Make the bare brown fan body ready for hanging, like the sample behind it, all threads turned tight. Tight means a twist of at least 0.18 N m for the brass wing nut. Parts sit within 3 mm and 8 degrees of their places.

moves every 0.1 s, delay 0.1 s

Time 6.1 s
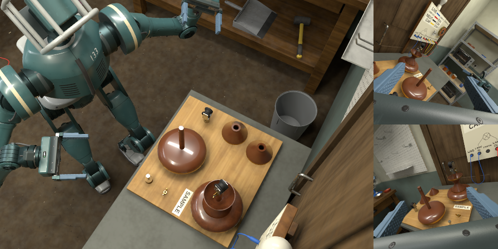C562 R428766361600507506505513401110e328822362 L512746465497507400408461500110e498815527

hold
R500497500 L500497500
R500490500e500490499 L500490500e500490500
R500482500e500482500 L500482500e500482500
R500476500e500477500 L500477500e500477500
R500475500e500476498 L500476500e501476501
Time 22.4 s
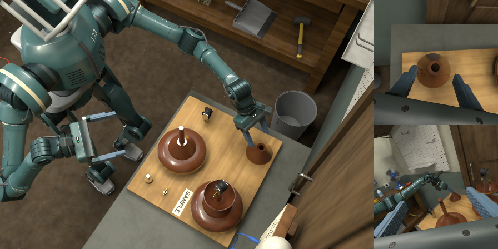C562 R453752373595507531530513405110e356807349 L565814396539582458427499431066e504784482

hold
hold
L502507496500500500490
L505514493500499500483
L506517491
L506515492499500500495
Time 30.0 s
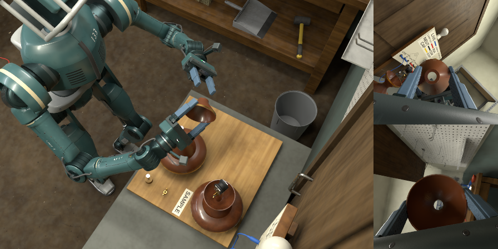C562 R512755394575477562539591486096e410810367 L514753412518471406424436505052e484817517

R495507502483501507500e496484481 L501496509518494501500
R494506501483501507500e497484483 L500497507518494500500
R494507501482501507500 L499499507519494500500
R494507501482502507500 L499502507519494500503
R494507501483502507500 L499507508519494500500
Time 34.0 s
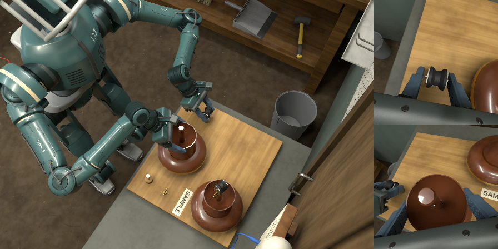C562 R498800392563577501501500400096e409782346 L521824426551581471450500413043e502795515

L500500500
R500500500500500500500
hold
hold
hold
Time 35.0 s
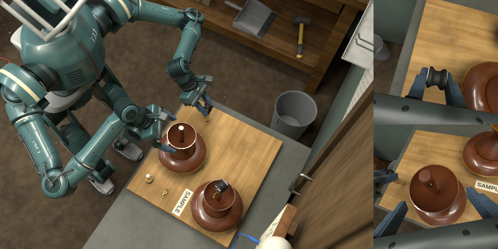C562 R487794391561579500499500400110e405780343 L520811424550581469447500415030e504791513

R471510486504510513481 L488449483500509500500
R478519484504510514500 L486451479500511500500e508475474
R482522482504510514490 L483453476500513500500e508466474
R487522479504510514500 L481455473500515500500e506466475
R493521475504511514491 L480457471500516500500e502472472
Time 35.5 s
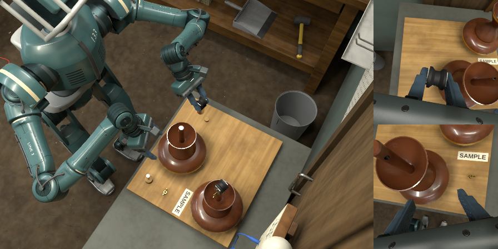C562 R475801383541591496481504402078e399779340 L513785414543581460431500427030e509778500

R499522471504511514500 L478458469499517500500e499475470
R503522469505510514491 L477462469499518500500
R508521465504510514500 L476470468500518500500
R512520463504510513491 L477481469500517500500
R513523462504510513500 L481496473499515500500
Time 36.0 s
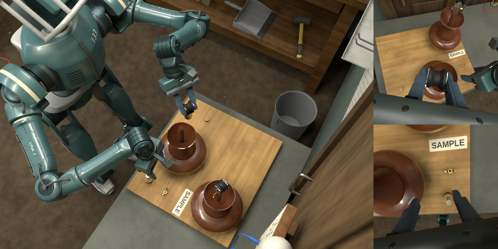C562 R477812366515599497462503408057e401780341 L501765397528581449412500453030e509764484

R512526465503509512500 L486507480499512500500
R508527477501506508500 L493508490
R504525490500503503500 L497503497500502500500
R501515498
hold
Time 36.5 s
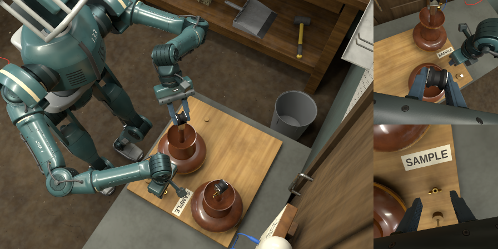C562 R481825354499600500451500413052e408781345 L496767389520581445406500466030e507765478

R501500500
hold
hold
L500503501
L501507501500501499500
L501514501
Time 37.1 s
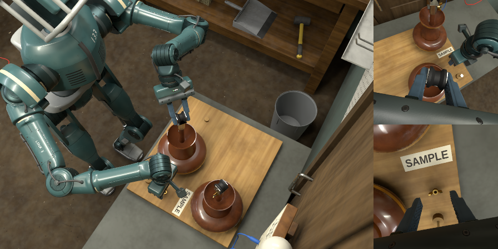C562 R481825354500600500451500413052e408782345 L496768390520581445406500466030e507765478

R500501500500500500491 L500519501
R500510501 L499523500
R499519501501501500492 L500524500
R499521501 L500516500
R500517500 L500507500
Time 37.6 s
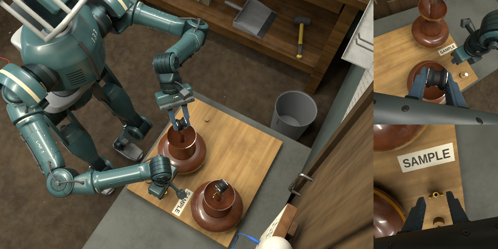C562 R481830355500600501451500413039e407783345 L496778390520581445406501466030e508771481

R500509500
R500503500 L500501500
R500500500
R500500500500500500482 L500501500500500500513
R500500500
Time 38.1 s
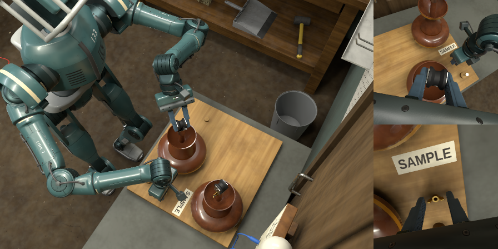C562 R481834355500600501451501413039e407785346 L496779390521581444406501466031e508772482

hold
hold
hold
hold
R500487500 L497488508
R499474498500500498500 L494473515501500500503
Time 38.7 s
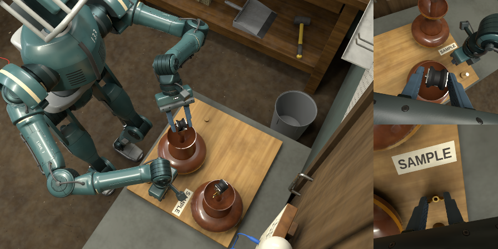C562 R481833355500600501451500413030e407785346 L496779390521581445406501466043e508772482

R494468493502500492500 L492458514
R489472488504499487500 L489451507502500498500e499463489
R487476485504493484500 L488446498504508491500e495449486
R487480485503486483500 L486450492508518484497e491439489
R487481485501481481500 L480463486512524478500e484444482
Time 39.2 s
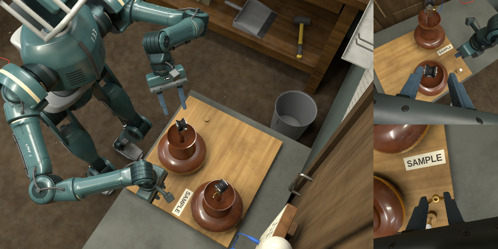C562 R477819349519598506458514410030e396782339 L491755394523581447404510474046e508756479

R487481484499479481500 L472482479514526475500e478452477
R486481484497478480500 L469510477516529474500e479471475
R486481484495477480500 L472532479518531474500
R487480484493477480500 L476545482519533475500
R487480484492478479500 L478548482520535475496
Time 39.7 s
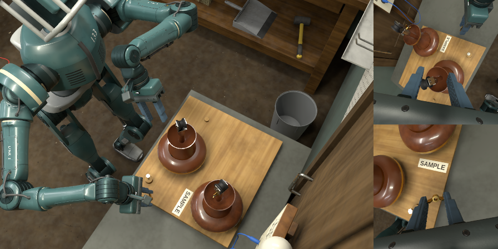C562 R470809341548586517503518402030e374782334 L478757383536583457420551532043e498736467

R486480484491480478500 L479548484521535476500
R486479484489481478500 L479549485522536477500
R486479484489483479500 L481549486522536479500
R486479485490486479500 L482551486523535480500
R486481485493490480500 L484552488522534481500
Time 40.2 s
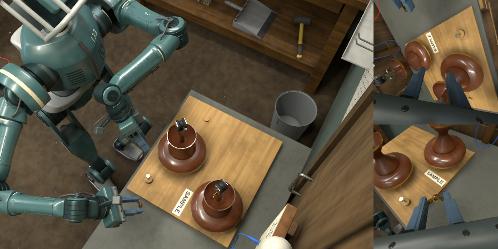C562 R463798333571566526539494408030e355780335 L467783374545583465482546587039e490740454

R487484487496493484500 L485553489522533482500
R493490492498497491500 L489552490520530485500
L493551490519527487500
L501542491514521490500
L506530492509514494500
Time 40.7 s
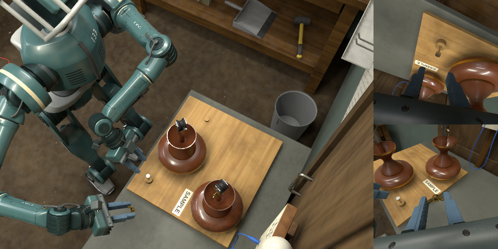C562 R460792328580552529544482412030e346779337 L462811368550582471541507591039e480747442

L506515495504507497500
L502505498
hold
L500500500500500501500
hold
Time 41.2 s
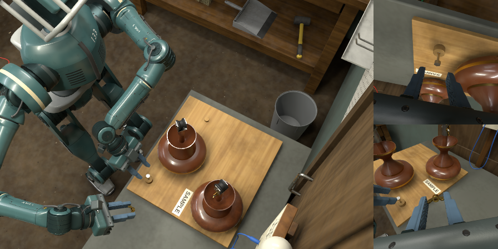C562 R460792328580553529544482412030e346779337 L464816366551581471549500587039e479751440

hold
L505508498501500501488
L509516496501501501484
L510518495
L508514495
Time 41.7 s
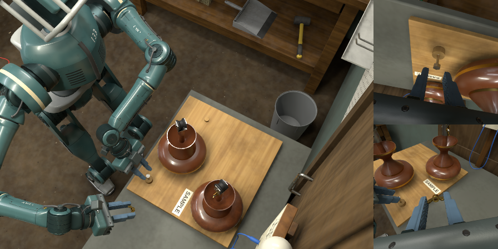C562 R460792328580553529544482412030e346779337 L466821365549582471550500587024e479753440

L505508497
hold
hold
L499500500500500500476
hold
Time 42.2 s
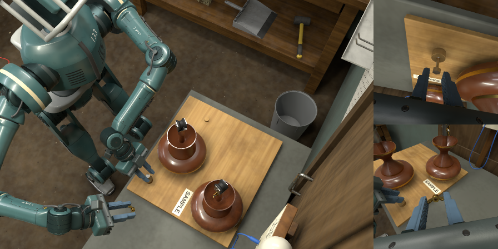C562 R460792328580553529544482412030e346779337 L468824364549582471550500587023e480755440

L500500500
hold
hold
hold
L500485500500500501500
L502470501500500502500
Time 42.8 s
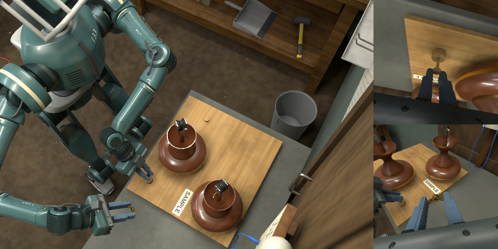C562 R460792328580553529544482412030e346779337 L468824364549582471550500587012e479755440

L509458505498499507500
R501500503500500499500 L515454509497499512500
R506498517502500495500 L519452511496499515500
R511496532503500491500 L520453512496499516500
R515495543503500489500 L521456512496499517500
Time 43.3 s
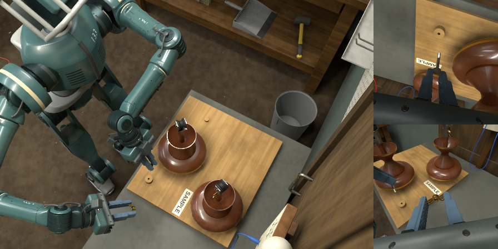C562 R460792331581550530543482412030e345779337 L473803368536587468548512587012e489745450

R517495547503499487500 L521461512495499518500
R518495550498497485500 L522465513495499519500
R517495551492496483500 L522468514495499519500
R517495551487495481500 L522470513495499518500
R517495549485495481500 L521471513495499518500
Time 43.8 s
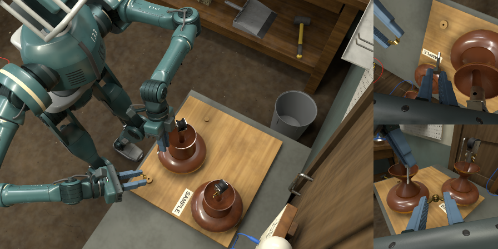C562 R468789356590528533540471413030e344784339 L484782375507591459539535585012e502744469

R517495549483496480500 L521472513495500518500
R517495549483497480500e521534509 L522473513495499519500
R519495544483497483500 L522474513496499519500
R522496534483499487500 L521476513496499519500
R524498522486500491500 L522479513495499518500
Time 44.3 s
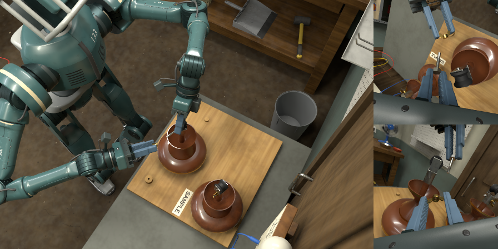C562 R476786382594504535529435429030e353799344 L495767382478584450523554581012e507748480

R522500511491500496500 L522484513495499518500
R514500504495500499500 L522489513495499518500
R505501501 L522495513495499519500
R500500500500500500500 L521507513495499519500
L521519513495499518500
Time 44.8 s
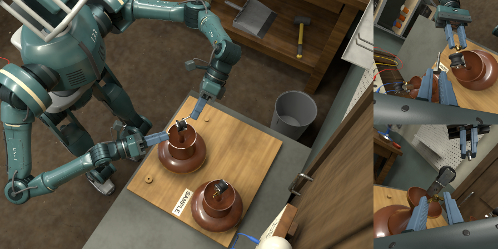C562 R484786388594500534522423440030e364809349 L506759390454566441501567575012e510754487

L519533512496499516500
L516544510496499514500
R500500500 L513549508497500512500
L509546507497500511500
L497534502498500507500
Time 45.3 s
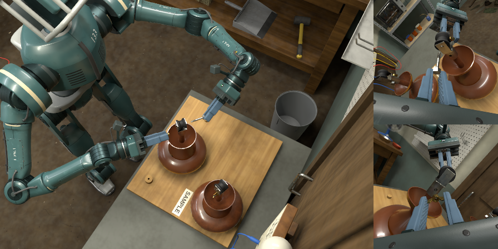C562 R484786388594500534522423440030e364809348 L516777396439545435480570568012e510771492

L487521498
L488508497
hold
hold
hold
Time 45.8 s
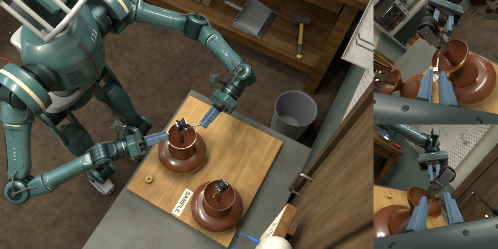C562 R484786388594500534522424440030e364809348 L513787396436540435476571567012e509779495

L498498499
L497497499499499500500
L494497498
L492499498
L490499497
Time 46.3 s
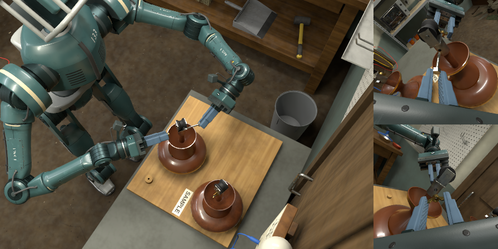C562 R484786388594500534522424440030e364809348 L511786395437540434476571566012e509779495

L489500496
L485500495
L481500494
L482500494
L486500496
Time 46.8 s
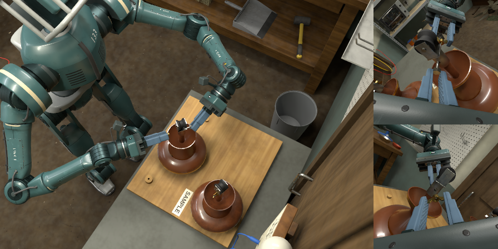C562 R484786388594500534522424440030e364809348 L504786393437540434476571566012e509780496

L492500498
hold
hold
R505499502
R509498504500499499500
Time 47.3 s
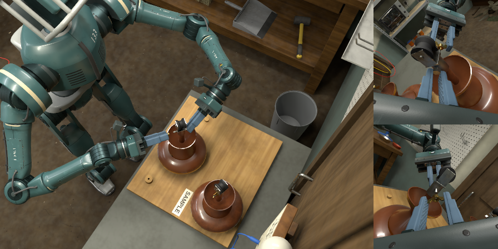C562 R484786388594500534522424440030e364809348 L501786392437540434476571566012e508781496

R511499504
R510500503
R509500503
R508500503
R505501502
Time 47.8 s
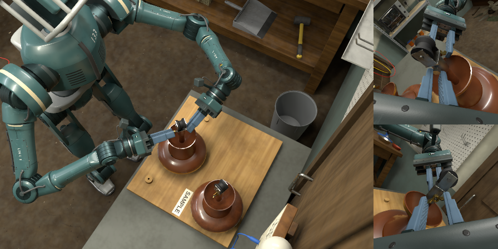C562 R490785391594499535522423440030e370811350 L501786392437540434476571566012e508781496

R502500501
hold
hold
R501500500522500507500
R501500500544500515500
R500501500554500518500e506525528
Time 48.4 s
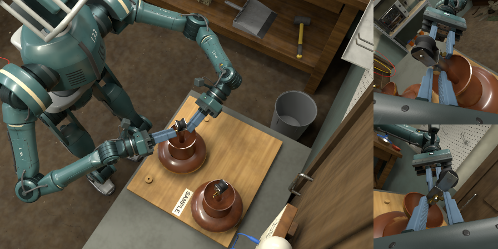C562 R490785391594499535525431432030e372813352 L501786392437540434476571566012e508781496

R500501501555500518500
R501501501556500518500
R501501501556500518500
R501501501555500518500
R500501500556500518500
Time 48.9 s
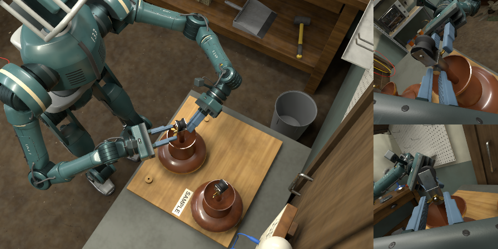C562 R490785391594500535534527410030e375825368 L501786392437540434476571566012e508781496

R501501501555500518500
R501501501555500518500
R501501501555500518500
R501501501556500518500 L499499499
R501501501555500518500
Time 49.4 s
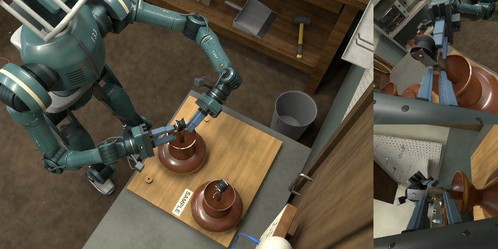C562 R490785391594499535509597478030e382833385 L501786392436540434476571566012e508781496

R501501501555499519500
R501501501554499518500
R501502502555499519500e510501516
R501502502555499519500e503500504
R500501501551499517500e499500497
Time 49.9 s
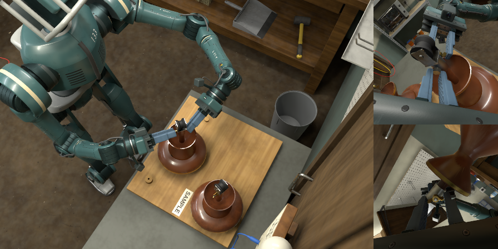C562 R490785391594499535476569568030e389834400 L501786392437540434476571566012e508781496

R500501501533499511500
R501501502512499505500e499500497
hold
hold
R500501502499499500510
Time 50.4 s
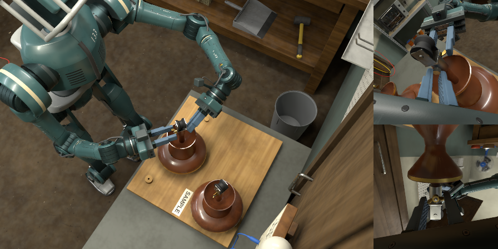C562 R490785390594499534467524591030e389834400 L501786392437540434476571566012e508781496

hold
hold
hold
R500500499496500499500
R500500499478500493500
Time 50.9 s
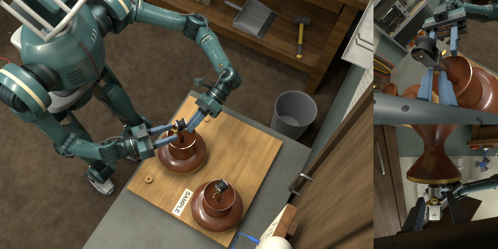C562 R490785391594499535466524591040e389834400 L501786392437540434476571566012e508781496

R500500499457500486500
R499500499447500483500
R499499500446500482500
R500499500446500482500
R500499500446500482500
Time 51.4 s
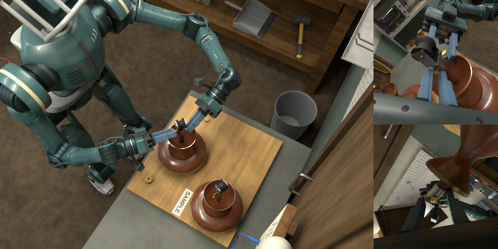C562 R490785391594500535481584551040e383833387 L501786392437540434476571566012e508781496

R499500499445500482500
R499500499445501482500
R500500500445501482500e486485467
R500499500446500483500
R500499499446500483500
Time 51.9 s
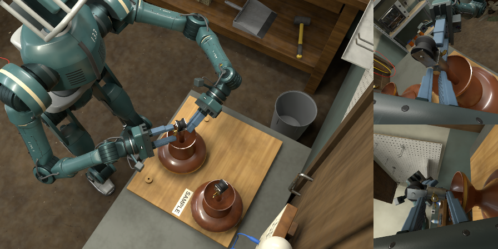C562 R490785391594499535516589458040e376827371 L501786392437540434476571566012e508781496

R500500499445500482500
R500500500445500482500
R500500500445500482500
R500499500445500482500e494472472
R500500500446500483500
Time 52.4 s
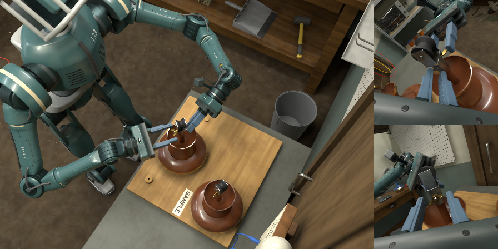C562 R490785391594499535535505406040e372816355 L501786392437540434476571566012e508781496

R499500499445500483500
R500500500446500483500
R500499500445500482500
R500500500449500484475
R500500500464500489500e500491494
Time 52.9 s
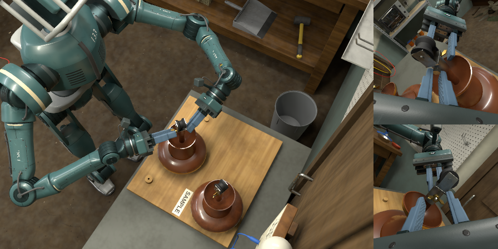C562 R490785391594499535519416449040e371803344 L501786392437540434476571566012e508781496

R500500500482500494500
R500500500494500498500
hold
hold
R499500500522500507500
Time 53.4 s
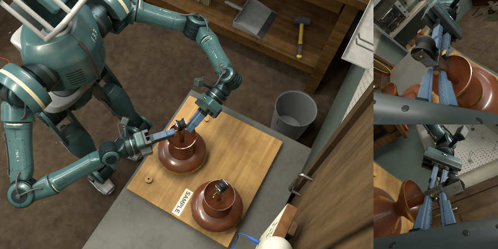C562 R490785391594500535507402481015e371801343 L501786392437540434476571566012e508781496

R499500500544500514500
R499501500555500518500
R499500500555500517500
R498500500555500517500
R498500500554500517500e503524523
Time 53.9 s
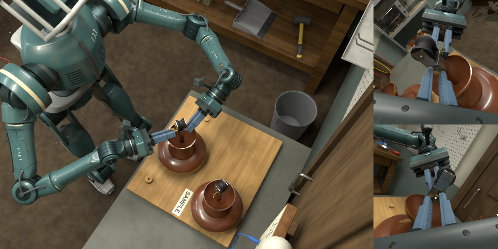C562 R490785391594500535528442423015e371810349 L501786392436540434476571566012e508781496

R499500501554499517500
R500501501554500517500
R500501501555500518500
R500501501554500518500
R500500501554500517500e511518529
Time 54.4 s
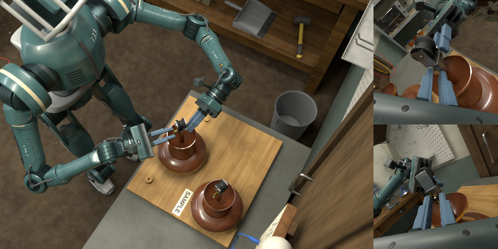C562 R490785391594500535532542415015e373823364 L501786392436540434476571566012e508781496

R501500501555500517500
R501500501555500517500
R501500501554499518500
R500500500555499518500
R500500500555500518500
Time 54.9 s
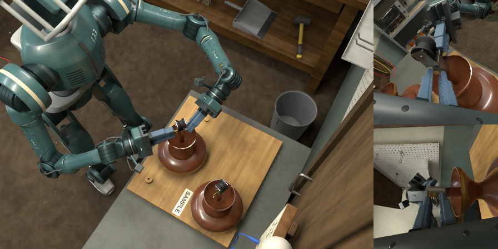C562 R490785391594500535504600491015e379831380 L501786392436540434476571566012e508781496

R501501500554500518500
R501500501554500518500
R501501500554500518500
R500500501551500517500e512501523
R500501501532500511500
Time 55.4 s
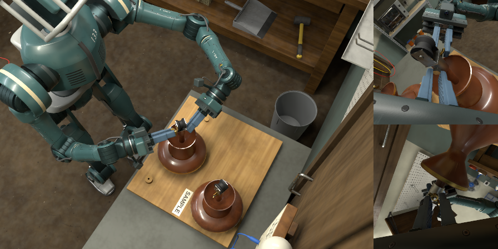C562 R490785391594499535472558576015e388834397 L501786392437540434476571566012e508781496

R500501500512500504500
hold
R500501500500500500500
R500500500496500499524
R500500500477500493500
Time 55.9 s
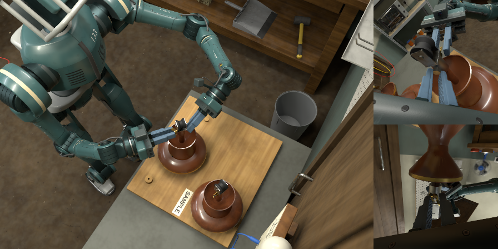C562 R490785391594499535467531589015e389834400 L501786392437540434476571566012e508781496

R500500500457500486500
R500499499448500483500
R500499499445500482500
R500499499445500482500
R500499499446500482500
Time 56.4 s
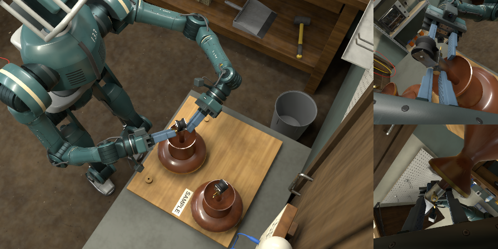C562 R490785391594500535483587546039e383833388 L501786392437540434476571566012e508781496

R500500500446500482500e484489466
R500500500445500482500
R500500500445500482500
R500499499445500482500
R500500499445500482500
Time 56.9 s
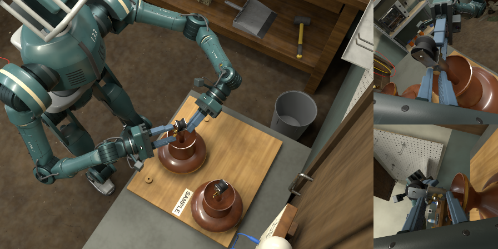C562 R490785391594500535518586453039e376827371 L501786392437540434475571566012e508781496

R499500500446500482500
R499500500446500482500e490476470
R500499500446500483500
R500500500446501483500
R500500500445500482500
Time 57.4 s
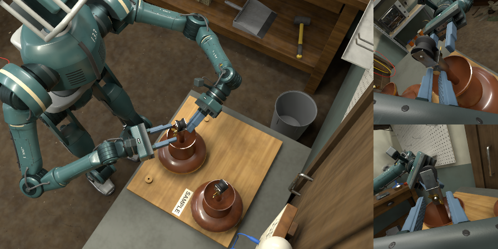C562 R490785391594500535535500406039e372816355 L501786392437540434476571566012e508781496

R500500500445500482500e496471475
R500500500445500483500
R499500501446500483500
R499500500446500483500
R500500500446500483500e500490494
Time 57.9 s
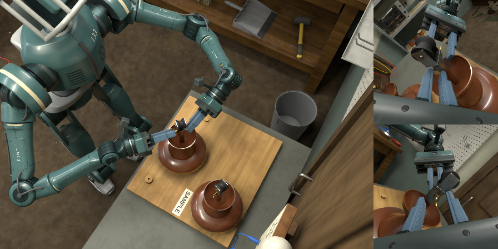C562 R490785391594500535517413453039e370803344 L501786392437540434476571566012e508781496

R500499500446500483500e501496498
R500500500446500483500e501499499
R500500500445500482500e500499499
R500500500446500482500e500500500
R500500500446500483500e500500500
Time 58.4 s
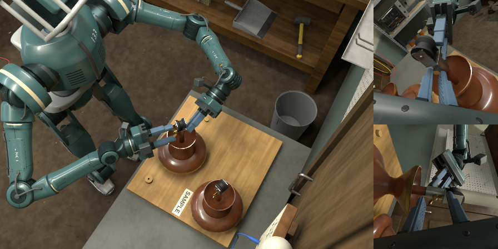C562 R490785391594499535482413546039e370800342 L501786392437540434476571566012e508781496

R500500500445500483500e500497498
R500499500445500482500
R500500500445501482500
R500500500449501483476
R500500500465500489500
